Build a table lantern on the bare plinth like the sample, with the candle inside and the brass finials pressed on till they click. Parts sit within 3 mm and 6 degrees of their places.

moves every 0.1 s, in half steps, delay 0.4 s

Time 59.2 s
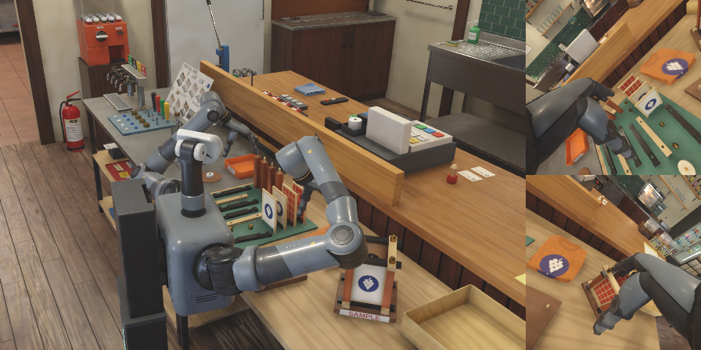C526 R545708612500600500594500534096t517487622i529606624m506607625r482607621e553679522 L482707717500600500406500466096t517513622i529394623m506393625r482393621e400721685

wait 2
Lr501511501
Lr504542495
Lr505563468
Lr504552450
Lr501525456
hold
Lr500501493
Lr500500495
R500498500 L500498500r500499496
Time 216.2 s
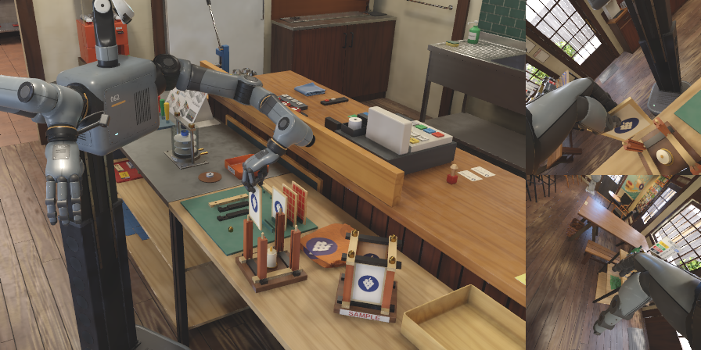C526 R403647509500600500518500402096t517487622i529606623m506607625r482607621e315600567 L497700632499600499594501535000t516463624i524446625m506446624r487458556e489648717

L499500503498498501500
L499504507496496500500
L500510509495494498500
L500516509496494500500
L498520505
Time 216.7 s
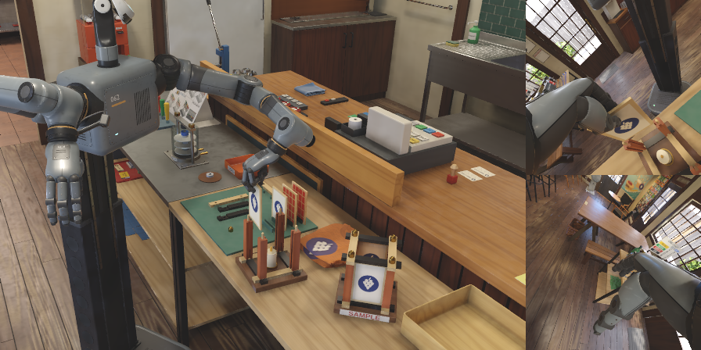C526 R403647509500600500518500402096t517487622i529606623m506607625r482607621e315600567 L497700632499600499594502535000t516463624i524446625m506446624r486457556e489648717

L501522502498500501500
L502514499
hold
hold
hold
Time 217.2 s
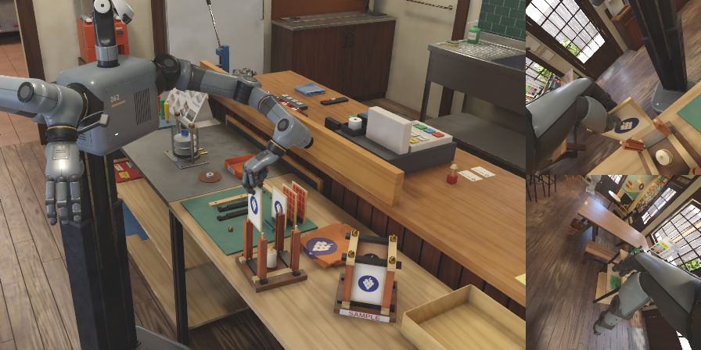C526 R403647509500600500518500402096t517487622i529606623m506607625r482607621e315600567 L497702634499600496592503539000t516463624i524446625m506446624r486457556e488650721

hold
L498502501
L499504498
L499506498
L500506500
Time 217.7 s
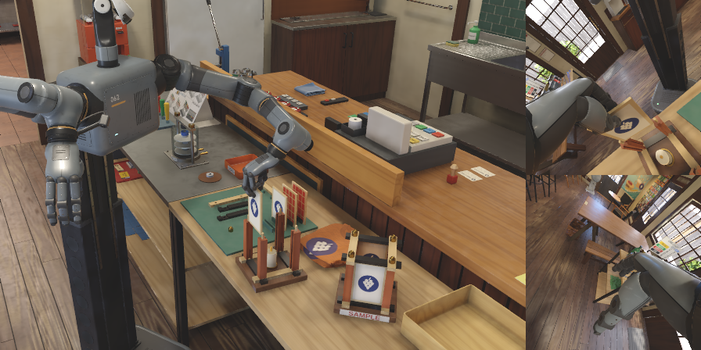C526 R403648509500600500518500402096t517487622i529606623m506607625r482607621e315600567 L497705634498600495592503538000t516463624i524446625m506446624r486457556e488650720

hold
hold
hold
hold
Lt505477491m500507497
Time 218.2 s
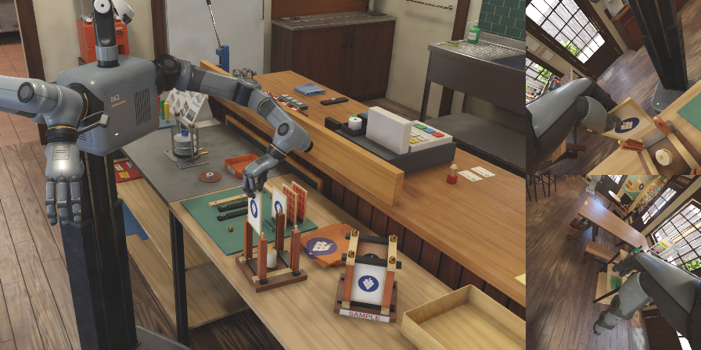C526 R403648509500600500518500402096t517487622i529606623m506607625r482607621e315600567 L497706633498600495592503538000t516463624i524446625m506446624r486457556e487651720

hold
hold
L502496499
L502492499
hold
hold
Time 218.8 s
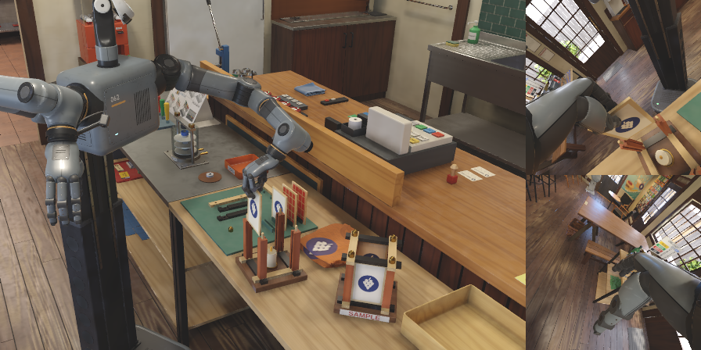C526 R403648509500600500518500402096t517487622i529606623m506607625r482607621e315600567 L497706634498600495592503538000t517463624i524446625m506445625r486457556e487651720

hold
hold
hold
L500498500497498499500
hold
